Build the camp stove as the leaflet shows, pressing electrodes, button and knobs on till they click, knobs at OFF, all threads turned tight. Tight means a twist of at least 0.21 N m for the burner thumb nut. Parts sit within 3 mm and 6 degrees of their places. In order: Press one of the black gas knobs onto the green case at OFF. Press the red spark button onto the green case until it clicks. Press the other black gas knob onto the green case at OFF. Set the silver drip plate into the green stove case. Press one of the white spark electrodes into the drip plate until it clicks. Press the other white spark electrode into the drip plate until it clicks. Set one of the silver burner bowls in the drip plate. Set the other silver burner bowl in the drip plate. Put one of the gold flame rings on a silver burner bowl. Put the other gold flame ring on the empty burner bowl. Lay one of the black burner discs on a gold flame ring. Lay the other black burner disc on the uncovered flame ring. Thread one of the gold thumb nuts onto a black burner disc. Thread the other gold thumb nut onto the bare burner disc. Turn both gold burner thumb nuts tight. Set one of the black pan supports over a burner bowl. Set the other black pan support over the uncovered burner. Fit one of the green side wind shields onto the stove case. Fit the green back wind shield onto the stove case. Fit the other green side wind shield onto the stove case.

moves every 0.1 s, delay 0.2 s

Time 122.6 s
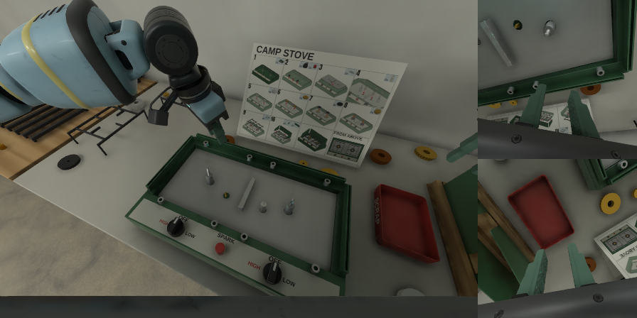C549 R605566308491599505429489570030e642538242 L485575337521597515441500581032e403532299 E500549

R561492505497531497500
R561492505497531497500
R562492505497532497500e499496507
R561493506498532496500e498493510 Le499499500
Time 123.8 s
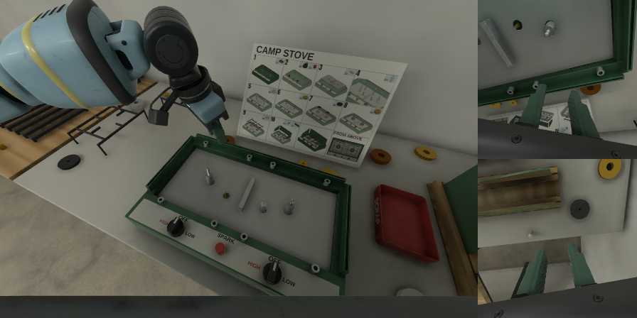C549 R667559312502600499530500595030e641535247 L485575337521597515441500581032e403532299 E500549

hold
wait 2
R499500501
hold
hold
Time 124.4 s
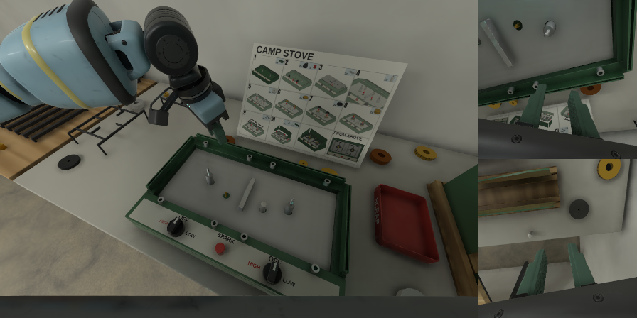C549 R666559312503600500529500596030e641535247 L485576337521597515441500581032e403532299 E500549

hold
R499503504500509500503 L500500500500500500540
R496507508500520501500 L500500500500500500540
R493511512501531501500 L500500500500500500540
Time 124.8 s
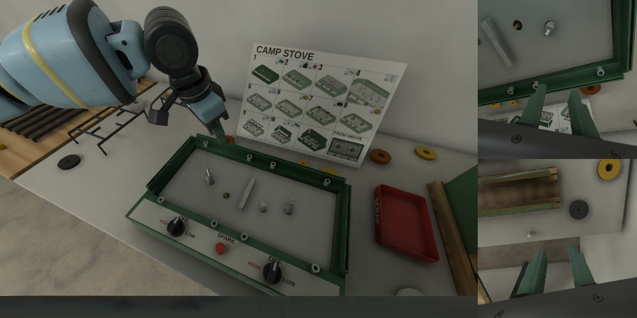C549 R666559313503600500531499595030e641535247 L485576337521597515441500581032e403532299 E500549

R492514515501540501500 L500500500500500500536
R492516517501543501500
R492515517501542501500
R493512513501533501500e499499506
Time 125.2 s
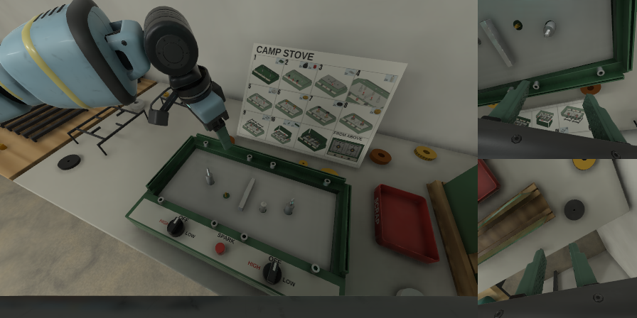C549 R663564318501600499573500568033e640536250 L485575337520597515441500581081e403532299 E500549

R495508509501522500500
R498503504501511500500
hold
hold
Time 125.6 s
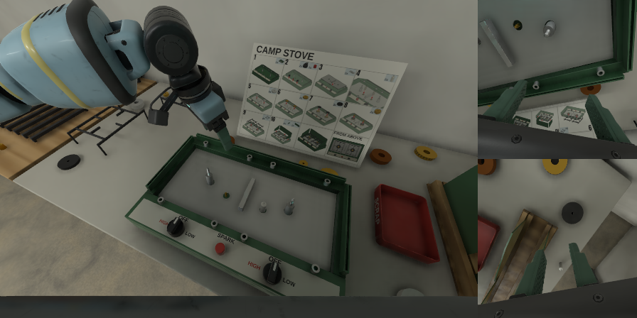C549 R661569323500600500595500531033e639536253 L485575337520597515441500581082e403531299 E500549

R501500499500500500500
hold
hold
R501500499
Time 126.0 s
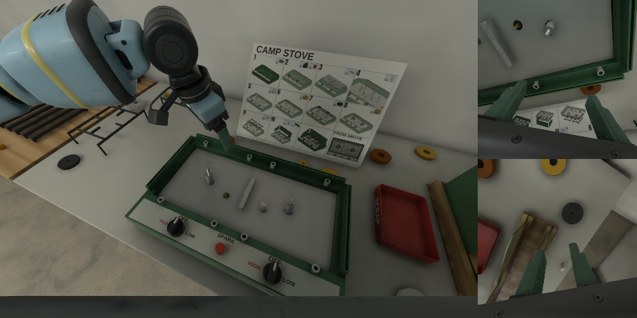C549 R661569323500600500595500530033e639536253 L485575337521597515441500581082e403531299 E500549

hold
R500500499
hold
hold
B500502496
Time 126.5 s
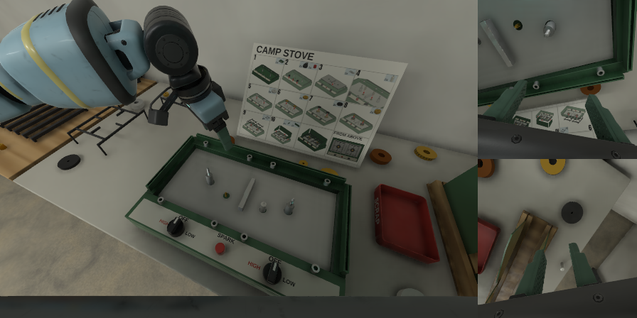C549 R661569323500600500595500530033e639536253 L485575337521597515441500581082e403531299 E500549

B499508482
L499500500 B497516464
B496522451
B496525446
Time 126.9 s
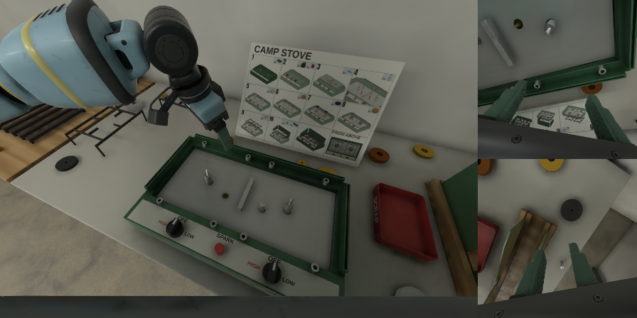C549 R661569323499600500595501530033e638536253 L485575337520597515441500581082e403531299 E500549

B497522451
B498516464
B499507483
hold
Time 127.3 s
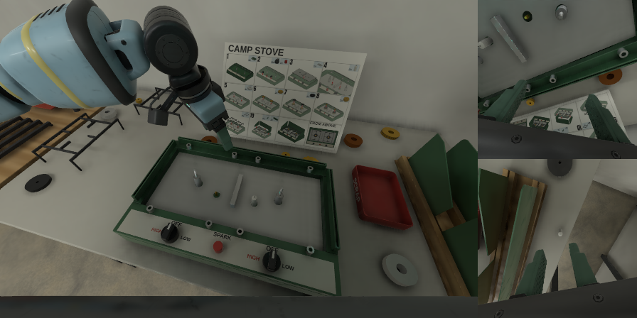C549 R661568323500600500595500530033e639536253 L485575337521597515441500581082e404532300 E500549

hold
hold
hold
hold
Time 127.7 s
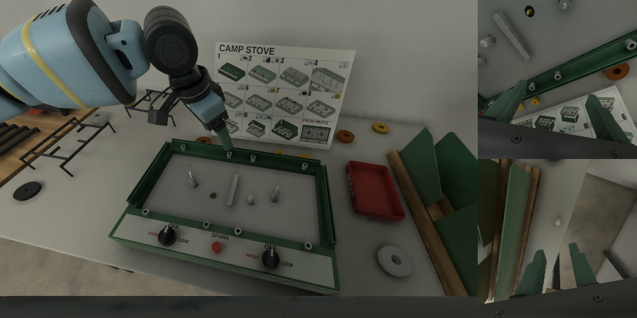C549 R661569323499600500595500530033e639536253 L485575337520597515441500581082e403531299 E500549

hold
hold
R500513500
R500527501
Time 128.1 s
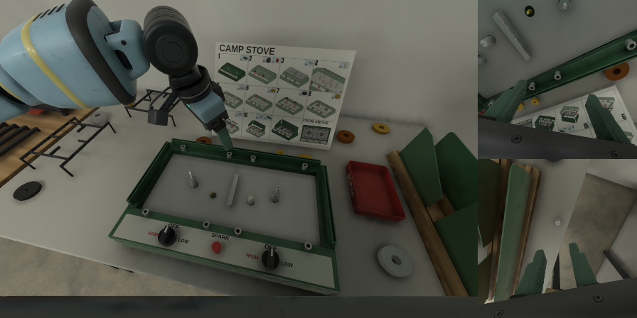C549 R661569323500600500595500530033e639536253 L485575337521597515441500581082e403532299 E500549

R501543501
R501553501
R500556501500499500500
R500553501
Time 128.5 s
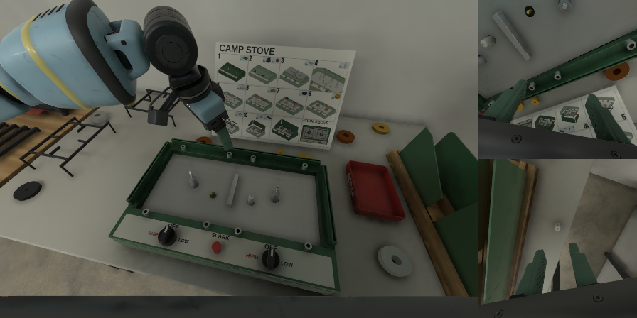C549 R661583323500600500595500530033e640540251 L485575337521597515441500581082e403532299 E500549

R500546501
R500539501
R500529500
R500520500
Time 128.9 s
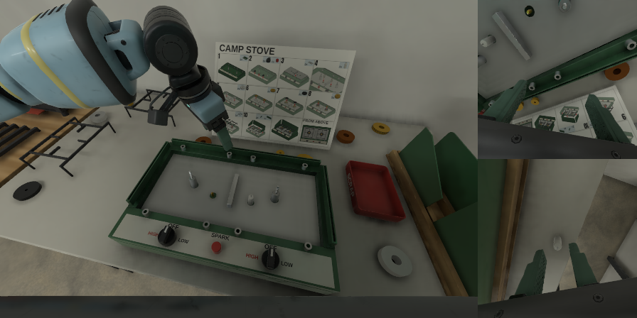C549 R661605323500600500595500531033e640545250 L485575337521597515441500581082e403531299 E500549

R500510500
hold
hold
hold
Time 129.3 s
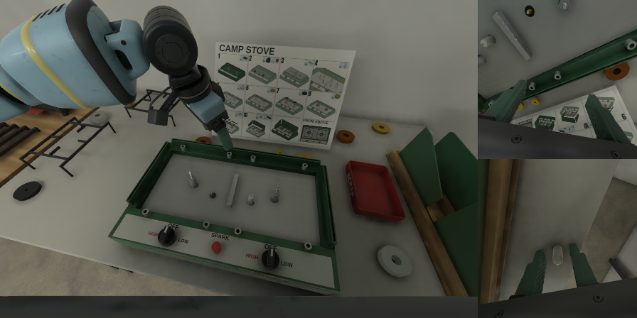C549 R661612323500600500595500531033e640548250 L485575337521597515441500581082e403531299 E500549

hold
hold
R499500502
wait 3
R501500498
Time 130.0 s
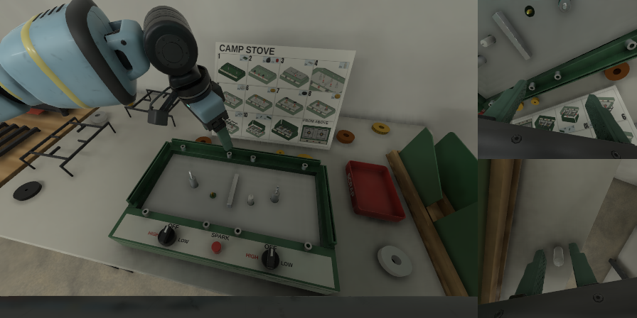C549 R661612324500600500595500531033e640548251 L485575337521597515441500581082e403531299 E500549

R502500497
R501500497
hold
hold
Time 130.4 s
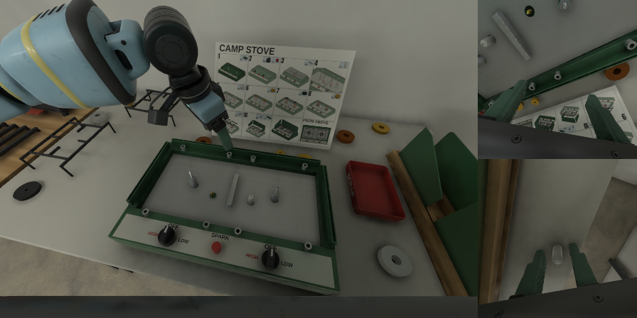C549 R661612323500600500595500531033e640548250 L485575337521597515441500581082e403532299 E500549

hold
R501500500500500499467
hold
R500500500500500500500
hold
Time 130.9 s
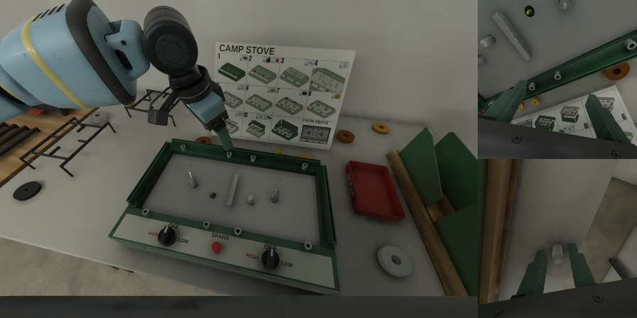C549 R661612323500600500595500531023e640548250 L485575337521597515441500581082e403531299 E500549

R500493500 L493501500
R500481500 L481502501500501501500
R498468499 L464503501499501502500
R495457498 L449504501499501503500
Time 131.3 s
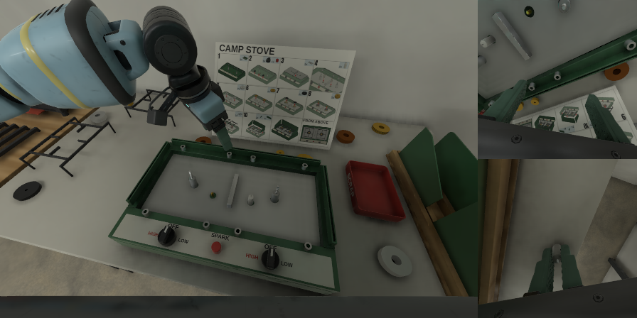C549 R661611323500600500595500531012e640547249 L484576337520597515441500581082e402532299 E500549

R490453497 L441505501499502503500e463503478
R486454496 L438505502498502503500e462502474
R481457494 L438505502498502503500e466504474
R476460493 L438506502498502503500e468506473
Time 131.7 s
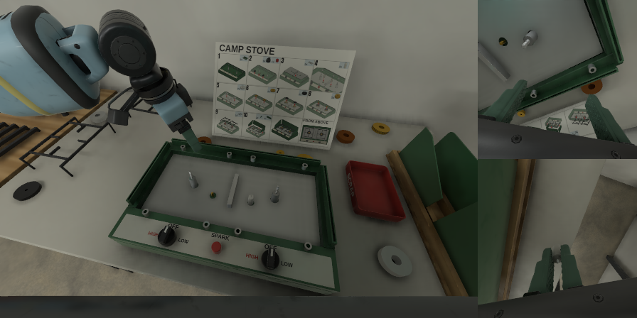C549 R659594322500600500595500531012e641544248 L464577338517598513443499582082e388534291 E500549

R467464490499497500500e502491493 L437506502498502504500e472506474
R456468487499493500500 L438505502499502504500e475503473
R449474485500491500500 L438505502499502503500
R444485484500490501500 L438506502498502503500
